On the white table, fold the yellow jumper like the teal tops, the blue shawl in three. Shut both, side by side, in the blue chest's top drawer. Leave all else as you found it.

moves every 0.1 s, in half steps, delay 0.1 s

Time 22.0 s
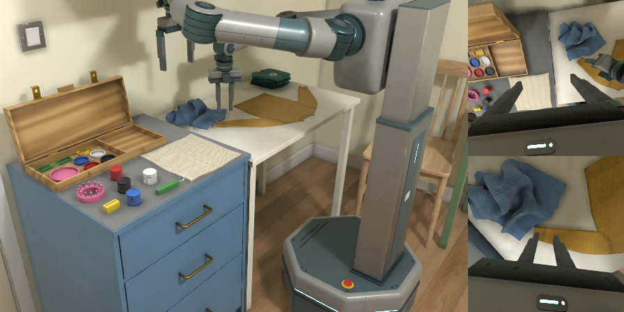C527 R489681702501600500598499520038e556601752 L447618659500600500563500578128e477563580

R499510493501502502497
R502500499
hold
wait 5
R506496501
R506494501
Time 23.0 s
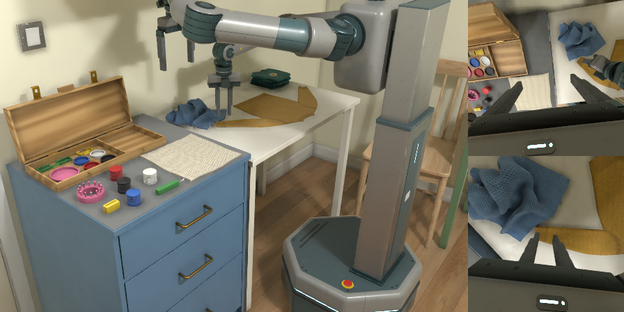C527 R488683701500600500598500519035e556602751 L447618659500600500563500578128e477563580

hold
hold
R503498500
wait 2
R503502500
R502506499
R503510497
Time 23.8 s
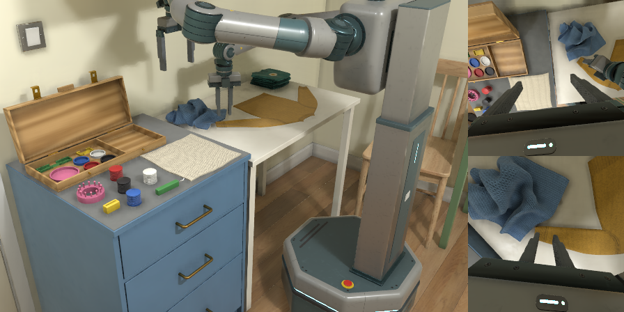C527 R489682701500600500598500519035e556601752 L447618659500600500563500578128e477563580

R502512496
R503512497
R502512499
R502512499
R502512499
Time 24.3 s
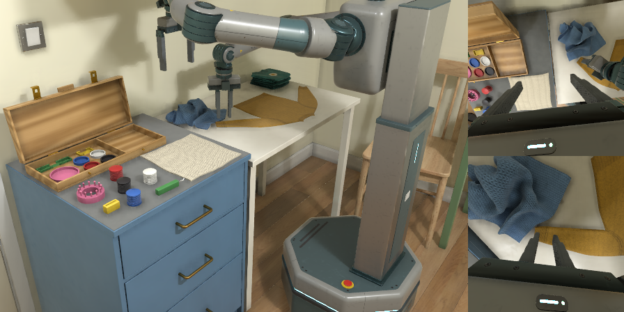C527 R489686700500600500598500519035e556604750 L447618659500600500563500578128e477563580

R503512497
R502510499
R502510499
R502510499
R502512496498500501500
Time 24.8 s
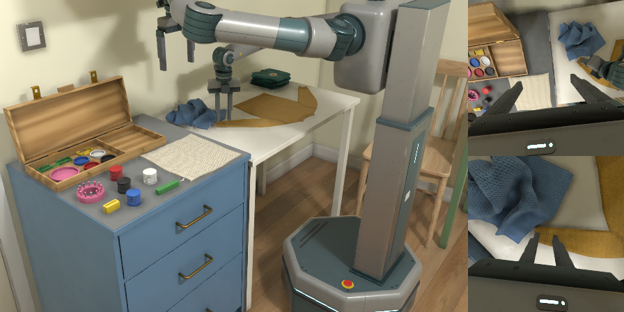C527 R488689700500600500598500519035e556605749 L447618659500600500563500578128e477563580

R502512496
R500512497
R502512499
R502510499
R503510497
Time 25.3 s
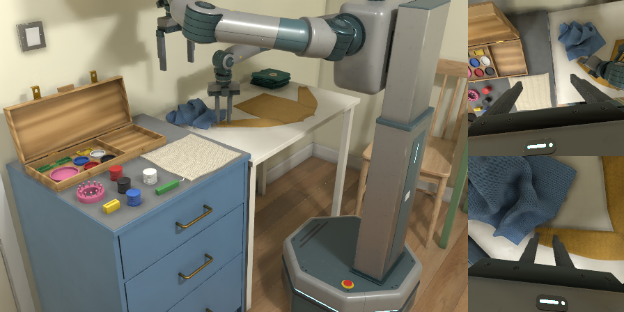C527 R488692699500600500598500519035e556607749 L447618659500600500563500578128e477563580

R502510499
R502512499
R503498500
hold
hold
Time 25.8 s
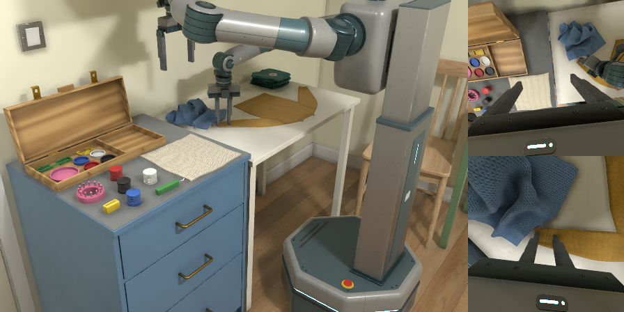C527 R488693699500600500598500519035e556608748 L448618659500600500563500578128e477563580

hold
hold
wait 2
R503500500
R503502500500500500494
hold
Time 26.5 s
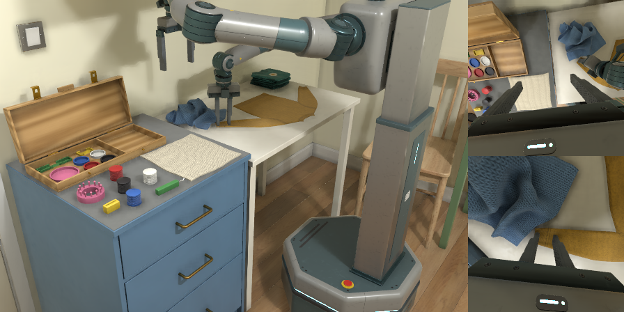C527 R488693699500600500598500519029e556608748 L447618659500600500563500578128e477563580

R503502500
R503504500
R503504500500500500494
hold
R503504500500500500493
hold
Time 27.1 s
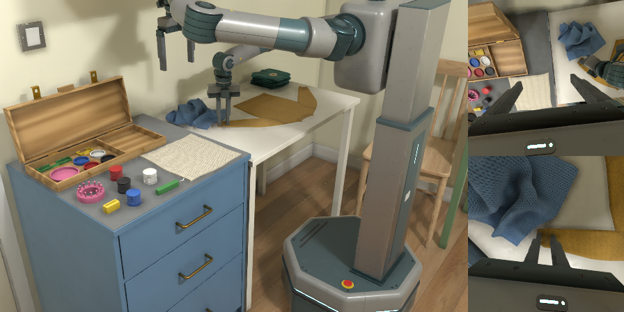C527 R488693699500600500598500519017e556608748 L448618659500600500563500578128e477563580

R503502500500500500494
hold
R503504500500500500496
hold
hold
